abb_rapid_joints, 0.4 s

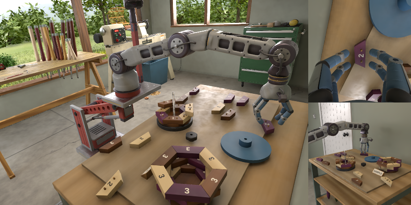R joints -2 69 30 0 82 155, 1078 21 58, -1 0 -100, -90 -44 0, 48, tips 18 -32 146, 18 32 146, -18 32 146, -18 -32 147. Torso joints 382. Base. Camera 1175 -736 472, -61 67 -43, 76 64 -8
MoveAbsJ [-1.5,69.0,29.8,0.1,81.6,155.1], vmax, fine, tool0;
g_MoveTo 47.6;
Set_thumb [18.2,-32.0,146.2];
Set_index [18.4,31.6,146.3];
Set_middle [-18.4,31.8,146.5];
Set_ring [-18.4,-31.7,146.5];
Set_torso [382.1];
Set_base [0.0,0.0,0.0];

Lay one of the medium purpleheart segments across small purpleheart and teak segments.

MoveAbsJ [-1.5,69.3,32.9,0.1,78.1,155.1], vmax, fine, tool0;
g_MoveTo 32.3;
Set_thumb [18.2,-23.9,146.2];
Set_index [18.4,25.0,146.3];
Set_middle [-18.4,25.2,146.5];
Set_ring [-18.4,-25.1,146.5];
Set_base [0.0,0.2,0.0];
